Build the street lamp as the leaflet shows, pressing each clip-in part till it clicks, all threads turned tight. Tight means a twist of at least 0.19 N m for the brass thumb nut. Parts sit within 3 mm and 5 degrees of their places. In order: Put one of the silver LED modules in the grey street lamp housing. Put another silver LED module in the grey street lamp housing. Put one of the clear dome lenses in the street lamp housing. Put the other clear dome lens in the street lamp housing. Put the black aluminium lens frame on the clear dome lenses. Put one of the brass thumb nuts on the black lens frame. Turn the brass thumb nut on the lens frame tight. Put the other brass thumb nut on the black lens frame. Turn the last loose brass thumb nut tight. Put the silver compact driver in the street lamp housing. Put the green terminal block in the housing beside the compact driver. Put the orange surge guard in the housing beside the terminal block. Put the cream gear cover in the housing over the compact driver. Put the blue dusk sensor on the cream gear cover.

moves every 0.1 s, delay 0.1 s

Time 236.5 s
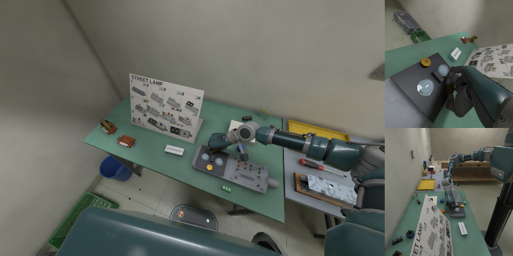C555 R527654319499600504400498509006t509532607i526562609m507545569r490542562l479541556e609572271

Rt510509495i495490494
Rt509509495i496489494
hold
Rt503498500i498499499
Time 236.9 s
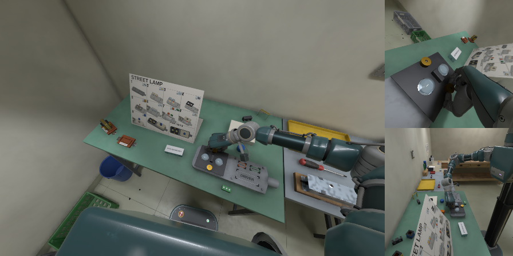C555 R527654319499600504400498509009t516531607i519565609m507545569r490542562l479541556e609572271

Rt502497499i499502499
Rt501496499i499504499
Rt498498499i502503499
Rt492499500i507500500
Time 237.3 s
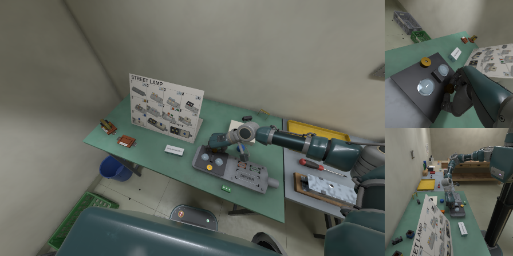C555 R527654319499600504400498509015t518527606i517567608m507545569r490542562l479541556e609572271

Rt487502500i512497500
Rt487504500i512495500
Rt493505500i506494500
Rt501508499i499491498
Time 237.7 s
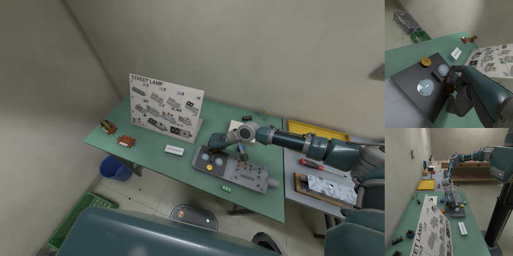C555 R527654319499600504400498509011t504529606i530565608m507545569r490542562l479541556e609572271

Rt507512498i494488496
Rt508512497i493489495
Rt509508498
Rt509507497i494491495
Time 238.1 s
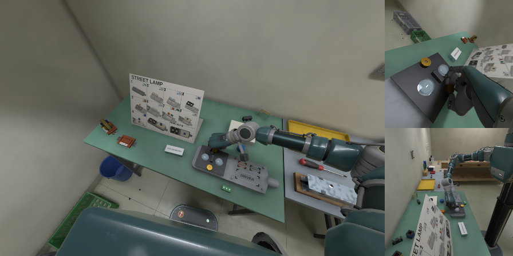C555 R527654319499600504400498509003t505534607i529560609m507545569r490542562l479541556e609572271

Rt510507496i494491494
Rt509508495i493491494
R499501499t509508495
Rt509509495i494489494
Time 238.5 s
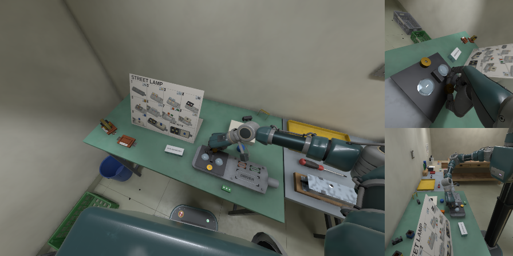C555 R527654319499600504400498509007t510532607i524564610m507545569r490542562l479541556e609572271

Rt509509495
Ri498488494
hold
Rt502498499i499501499
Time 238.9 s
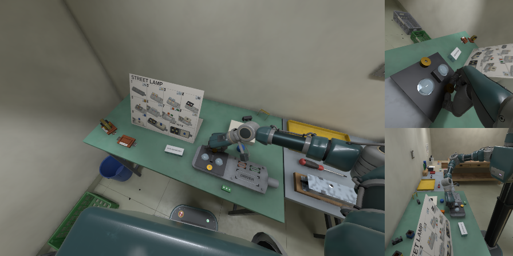C555 R527654319499600504400498509010t517530607i517564609m507545569r490542562l479541556e609572271

Rt502497499i500504499
Rt500497500
Rt494498500i505502499
Rt488501500i510498500
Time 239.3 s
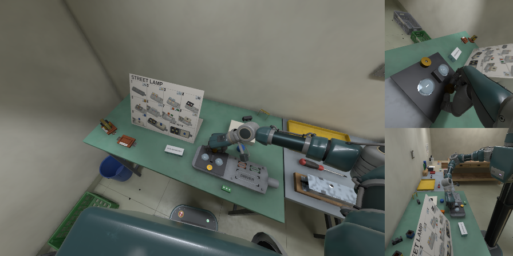C555 R527654319499600504400498509015t518527606i517568608m507545569r490542562l479541556e609572271

Rt486503500i513495500
Rt490504500i509494500
Rt498507500i502493499
Rt505511498i495490497
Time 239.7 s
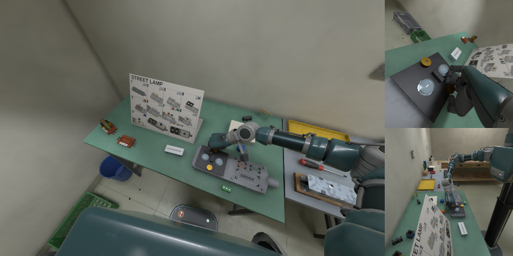C555 R527654319499600504400498509009t504530606i531563608m507545569r490542562l479541556e609572271

Rt508513497i493488496
Rt509508498i494491496
Rt509507497
Rt509507496i494491494
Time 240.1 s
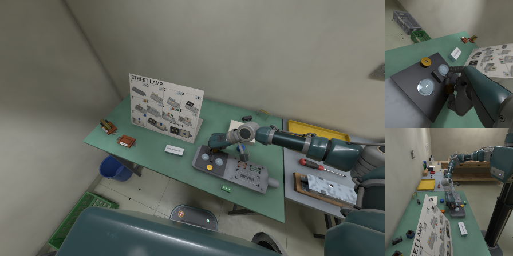C555 R527654319499600504400498509004t506534607i528560609m507545569r490542562l479541556e609572271

Rt509507495i494491494
Rt510508495i494491494
Rt510508495i494491494
Rt510509495
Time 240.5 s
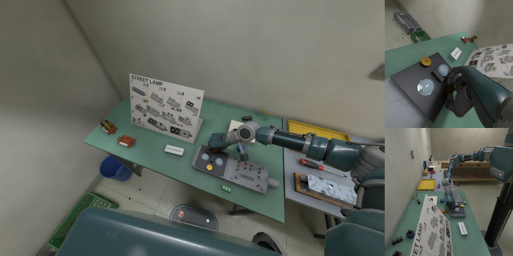C555 R527654319499600504400498509007t511532607i524563609m507545569r490542562l479541556e609572271

Ri497489495
Rt507510495
Rt503498499i498500499
Rt503497499i499503499
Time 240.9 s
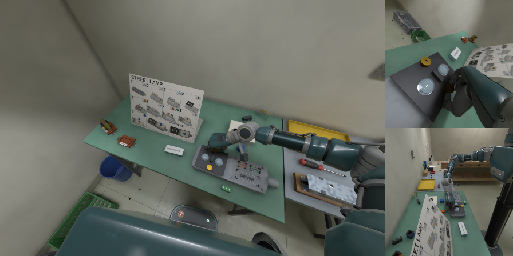C555 R527654319499600504400498509010t517530607i518565609m507545569r490542562l479541556e609572271

Rt501496499i499504499
Rt497498500i503502500
Rt491500500i508500500
Rt486502500i512496500
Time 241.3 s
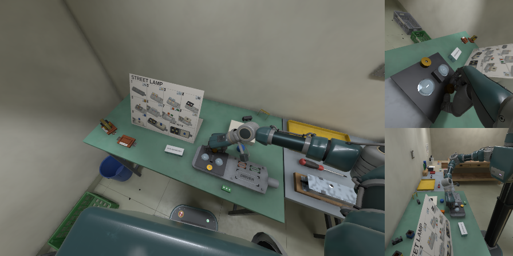C555 R527654319499600504400498509015t517527606i519568609m507545569r490542562l479541556e609572271

Rt487504500i510495500
Rt494505500i505493499
Rt502509499i498491498
Rt508512497i494488495
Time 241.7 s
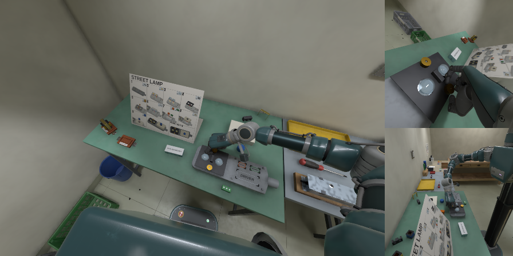C555 R527654319499600504400498509008t503531607i530562608m507545569r490542562l479541556e609572271

Rt510509498i494490496
hold
Rt509507497i493491495
Rt509507496
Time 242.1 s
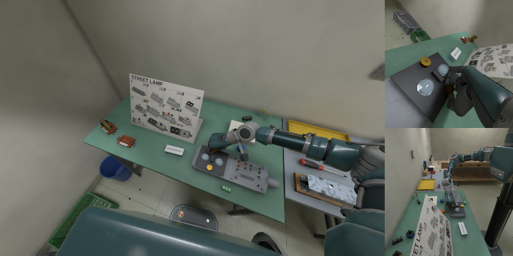C555 R527654319499600504400498509004t507534607i529560609m507545569r490542562l479541556e609572271

Rt510507496i493491494
Rt510508495i494491494
Rt510508495i494490494
Rt509509495i496489494
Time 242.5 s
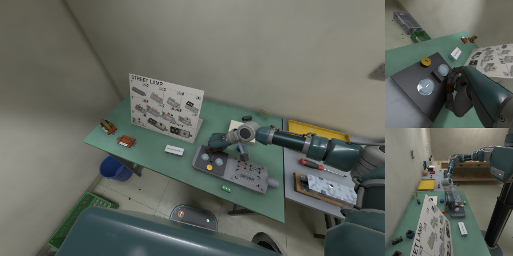C555 R527654319499600504400498509007t512532607i522564610m507545569r490542562l479541556e609572271

Rt508509495
Rt504498500i499499499
Rt504497499i499502499
Rt503496499i499504499
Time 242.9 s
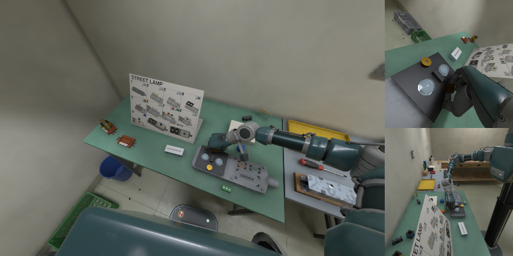C555 R527654319499600504400499509010t517530607i518564609m507545569r490542562l479541556e609572271

Rt499497500i500504500
Rt493499500i505503500
Rt487501501i510500501
Rt486503500i512496500
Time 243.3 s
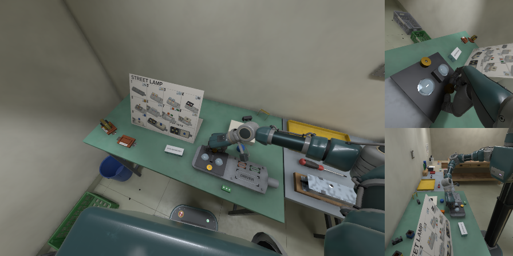C555 R527654319499600504400498509015t514527607i521567608m507545569r490542562l479541556e609572271

Rt491505500i508495500
Rt500508499i501492499
Rt506511497i495489496
Rt508512496i493488495
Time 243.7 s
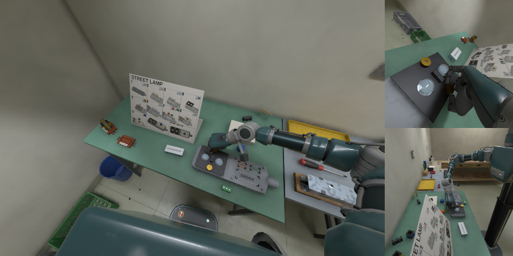C555 R527654319499600504400498509005t505533607i530561608m507545569r490542562l479541556e609572271

Rt508508498i494491496
Rt509507497
Rt509507497i493491495
Rt510507496
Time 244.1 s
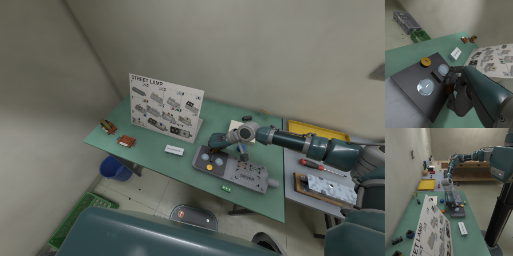C555 R527654319499600504400498509004t507534607i528560609m507545569r490542562l479541556e609572271

Rt510508496i494491494
Rt511508495i495490494
Ri495490494
Rt509509495
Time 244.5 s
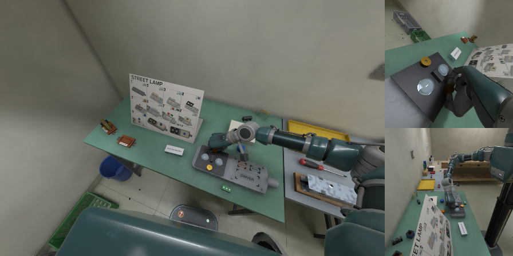C555 R527654319499600504400498509007t512532607i523563610m507545569r490542562l479541556e609572271

hold
Rt504497500i499501499
Rt504496499i499504499
Rt502496499
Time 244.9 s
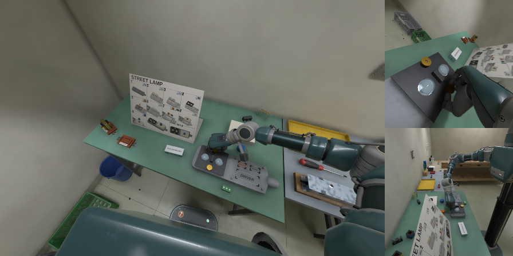C555 R527654319499600504400499509010t517529607i518564609m507545569r490542562l479541556e609572271

Rt496498500i503504500
Rt489500501i508501501
Rt486503501i512498501
Rt488504500i509495500
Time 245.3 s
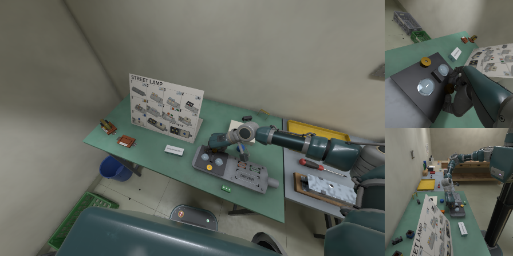C555 R527654319499600504400498509014t512527607i524567609m507545569r490542562l479541556e609572271

Rt496506499i503493499
Rt504510498i497491497
Rt508512497i493489496
Rt509508498i494491496
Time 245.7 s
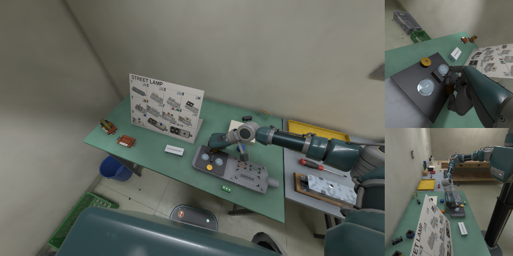C555 R527654319499600504400498509004t505534606i529560608m507545569r490542562l479541556e609572271

hold
Rt509508496i495490494
Rt509508496i494490494
Ri493491494
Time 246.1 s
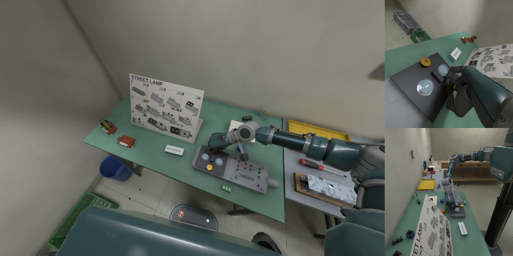C555 R527654319499600504400498509006t508533607i528561609m507545569r490542562l479541556e609572271

Rt509509495
Rt509509495i495489494
Rt508509495i497488494
hold
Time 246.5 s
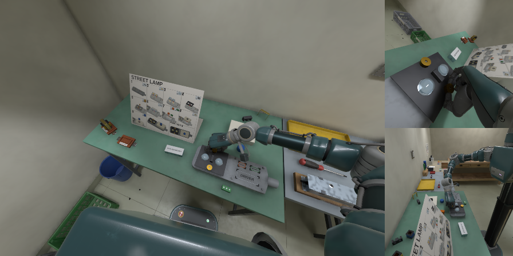C555 R527654319499600504400498509009t515531607i521564610m507545569r490542562l479541556e609572271

Rt502498500i498500499
Rt502497499i499503499
Rt502496499i499504499
R499500499t498498499i502503499
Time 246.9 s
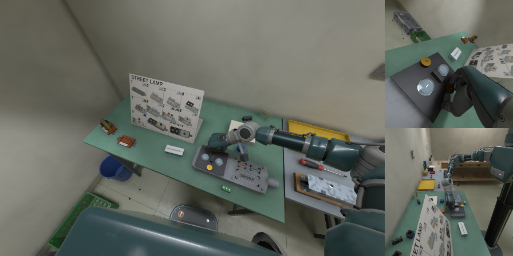C555 R527654319499600504400498509013t518528607i518566609m507545569r490542562l479541556e609572271

Rt492500500i507501500
Rt487502501i512497500
Rt486503501i511495500
Rt492505500i506494499
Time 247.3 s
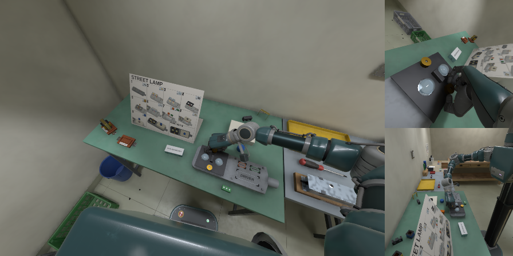C555 R527654319499600504400498509013t509528607i527567609m507545569r490542562l479541556e609572271

Rt501508499i499491498
Rt507512497i494488496
Rt508512497i493489496
Rt509508498i494491496
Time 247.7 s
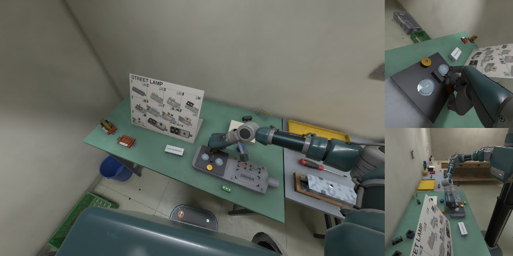C555 R527654319499600504400498509004t505534607i529560608m507545569r490542562l479541556e609572271

Rt509507497i494491495
Rt510507495i494491494
Rt509508495
Rt510509495i494491494
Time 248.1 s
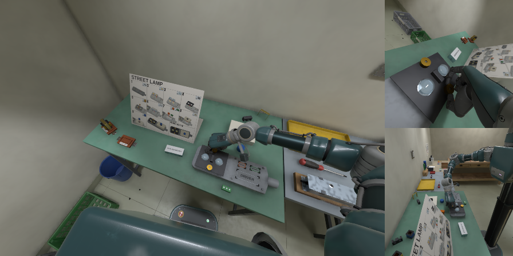C555 R527654319499600504400498509006t509532608i527562609m507545569r490542562l479541556e609572271

Ri494490494
Rt509509494
Ri497488494
hold
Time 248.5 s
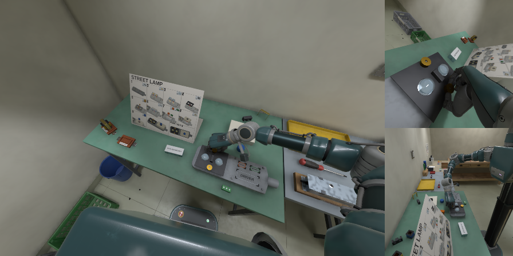C555 R527654319499600504400498509009t516531607i519565609m507545569r490542562l479541556e609572271

Rt502498499i498501499
Rt501496499i499504499
Rt500497500i500504500
Rt494498500i505502500
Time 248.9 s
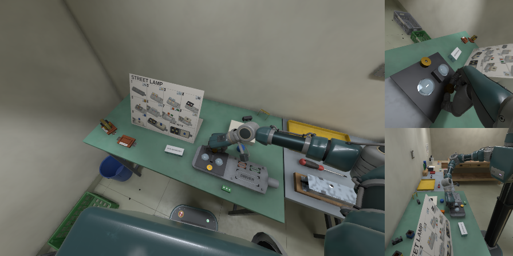C555 R527654319499600504400498509014t518528606i517567608m507545569r490542562l479541556e609572271

Rt489501500i511498500
Rt486503500i513495500
Rt490504500i508494499
Rt497507500i501493499
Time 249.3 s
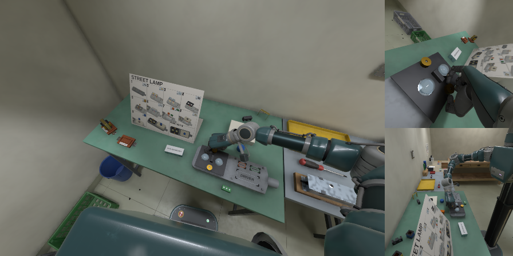C555 R527654319499600504400498509012t506528607i529565609m507545569r490542562l479541556e609572271

Rt505511498i495490497
Rt508513497i493488496
Rt509508498i495491496
Rt509507497i495491495
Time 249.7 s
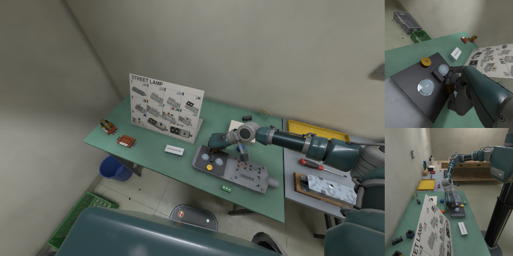C555 R527654319499600504400498509003t505535607i528560609m507545569r490542562l479541556e609572271

Rt509507496i494491494
Rt510507496
Rt510508495i494491494
Rt510508495i494491494
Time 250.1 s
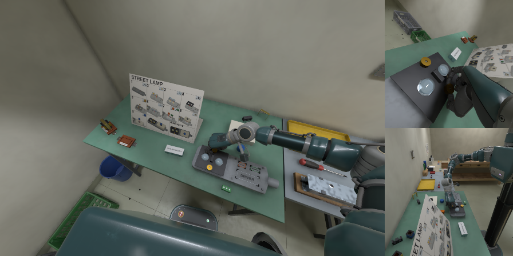C555 R527654319499600504400498509006t509533607i526562609m507545569r490542562l479541556e609572271

Rt510508495
Rt509509495
hold
Rt505497500i498500500
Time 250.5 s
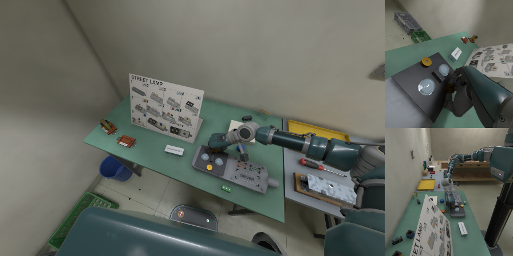C555 R527654319499600503400499509009t514531607i520564609m507545569r490542562l479541556e609572271

Rt504496500i497504500
Rt502496500
Rt497498500i501504500
Rt491500500i507502500
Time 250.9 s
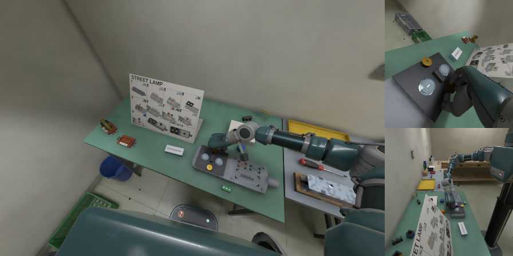C555 R527655319499600503400499509013t518527607i519565608m507545569r490542562l479541556e609572271

Rt487502500i511499500
Rt487503500i510498500
Rt494505500i504494500
Rt502509499i498491498
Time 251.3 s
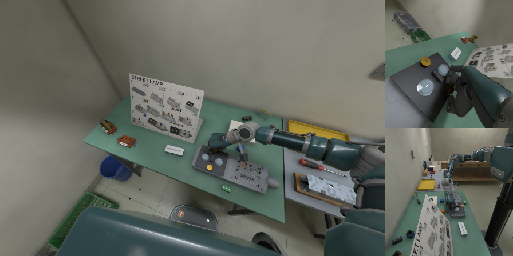C555 R527654319499600504400498509010t504529607i530564608m507545569r490542562l479541556e609572271

Rt508512497i494488496
Rt510509498i494490496
Rt509508497
Ri493491494
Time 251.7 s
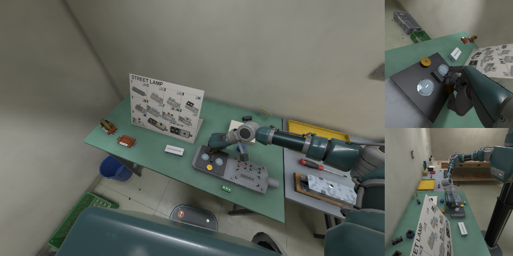C555 R527654319499600504400498509004t506534607i529560609m507545569r490542562l479541556e609572271

Rt509508496
Rt509508495i493490494
Rt510509495i494490494
Rt509509494i494489493
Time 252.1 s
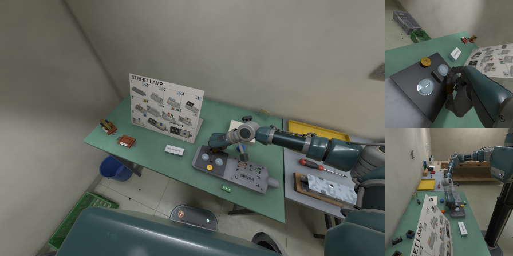C555 R527654319499600504400498509007t511532608i525563610m507545569r490542562l479541556e609572271

Rt508509494
Rt506510495i498488494
Rt502498500i499499499
Rt501497499i499502499
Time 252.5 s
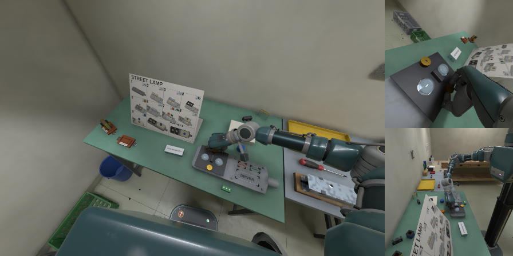C555 R527654319499600504400498509010t518530607i517564609m507545569r490542562l479541556e609572270

Rt501496499i500504499
Rt499497499i501503499
Rt493499500i506501500
Rt488502501i511498500
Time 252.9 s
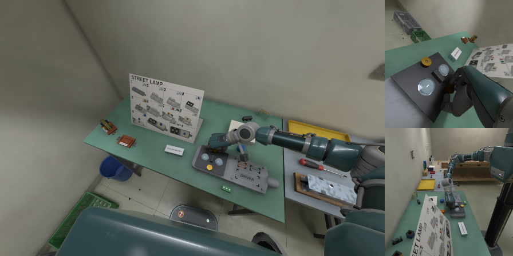C555 R527654319499600504400498509015t518526606i518568608m507545569r490542562l479541556e609572271

Rt486504501i512495500
Rt491505500i507494500
Rt499508499i500492499
Rt506511497i495489496
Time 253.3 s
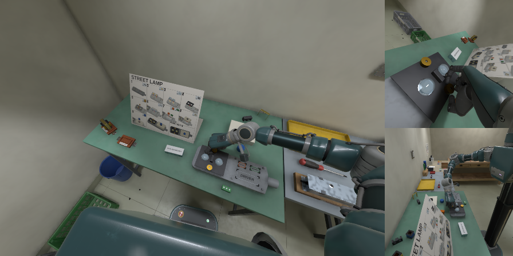C555 R527654319499600504400498509009t503530607i530563608m507545569r490542562l479541556e609572271

Rt508512497i493488495
Rt508508498i494491496
Rt509507497i494491495
Rt510507496i494491494
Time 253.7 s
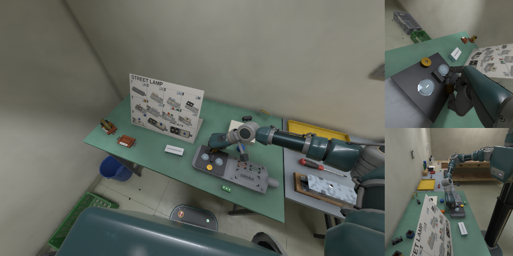C555 R527654319499600504400498509004t506534607i528561609m507545569r490542562l479541556e609572271

Rt510508496
R499501499t510508495i494490494
Rt509509495i494490494
Rt509509495
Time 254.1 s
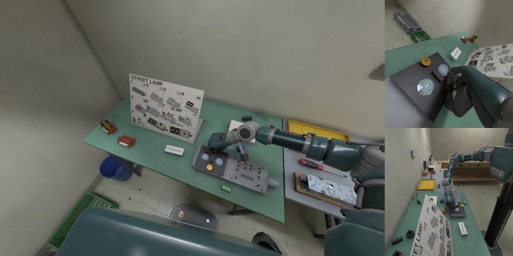C555 R527654319499600504400498509007t512532607i524563610m507545569r490542562l479541556e609572271

Ri497489494
Rt508510495
Rt505497499i497501499
Rt504496499i497505499
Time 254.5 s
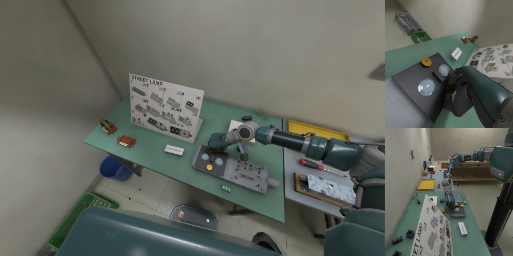C555 R527654319499600503400499508009t515531607i520563609m507545569r490542562l479541556e609572271

Rt502496500
Rt496498500i502504500
Rt490500501i507502501
Rt486502501i511499501
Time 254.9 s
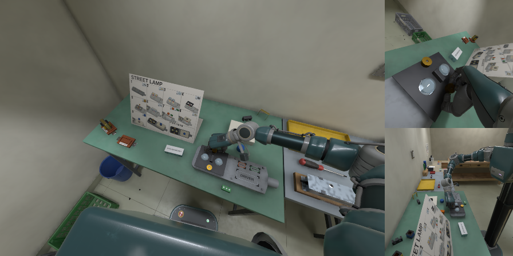C555 R527655319499600503400499508014t516527606i521565608m507545569r490542562l479541556e608572271

Rt488504500i509497500
Rt495506499i503494499
Rt504510498i497490497
Rt508513497i493488496
